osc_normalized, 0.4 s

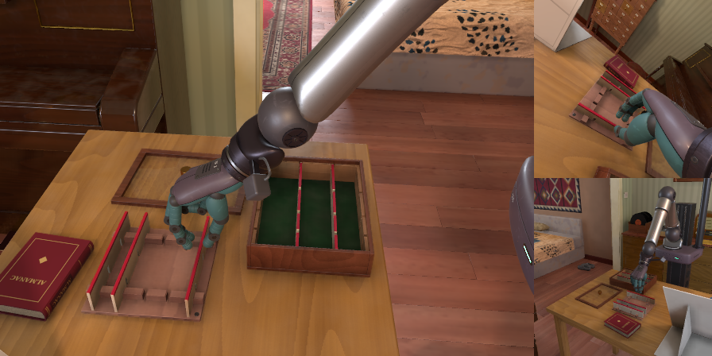R 600 95 72, 5 1 -100, 99 13 5, 13, tips 15 33 124, 24 61 125, 7 61 125, -10 40 66, -22 39 59. Camera 392 621 589, 16 -79 -59, -98 -21 1

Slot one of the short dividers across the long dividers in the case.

[0.004, 0.009, -0.135, 0.000, 0.000, 0.000, 0.72, 0.000, 0.000, 0.000, 0.000, 0.000, 0.000, 0.000, 0.000, 0.000, 0.000, 0.000, 0.000, 0.000, 0.000, 0.000]
